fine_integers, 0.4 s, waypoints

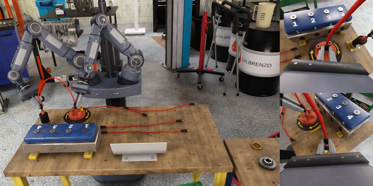R 443 -354 141, 35 62 -70, 86 -50 -1, 13. L 438 -142 140, 65 -28 -71, -39 -92 0, 13. Base. Camera 1620 276 865, -87 -3 -49, -1 100 -5
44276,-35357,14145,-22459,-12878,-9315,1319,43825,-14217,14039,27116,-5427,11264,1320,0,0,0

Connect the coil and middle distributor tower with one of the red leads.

44242,-35398,13075,-22521,-12915,-9234,0,43718,-14119,12932,27168,-5436,11162,0,-12,4,2
